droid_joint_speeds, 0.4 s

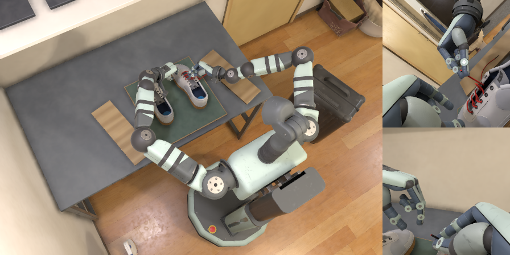R joints 108 38 58 113 3 32 -16, 565 -6 929, 22 76 -61, 97 -11 21, 0, tips 12 36 105, 14 44 106, 5 38 54, -8 36 48. L joints 106 33 68 75 24 -37 -95, 597 62 927, 5 -29 -95, -27 92 -30, 9, tips 13 -24 104, 13 -55 105, 5 -37 63, -8 -34 56. Torso joints 640. Base. Camera -35 455 2260, 26 -23 -94, -52 -85 6

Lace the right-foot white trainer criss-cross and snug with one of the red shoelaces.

[0.18, 0.17, 0.31, 0.19, 0.35, 0.16, 0.76, 1.00, 0.000, 0.000, 0.000, 0.000, 0.000, 0.000, 0.000, 0.000, 0.000, 0.000, 0.000, 0.000, 0.00, 0.00, 0.00, 0.00, 0.00, 0.00, 0.00, 0.88, 0.000, 0.000, 0.000, 0.000, 0.000, 0.000, 0.000, 0.000, 0.000, 0.000, 0.000, 0.000, 0.000, 0.000, 0.000, 0.000]
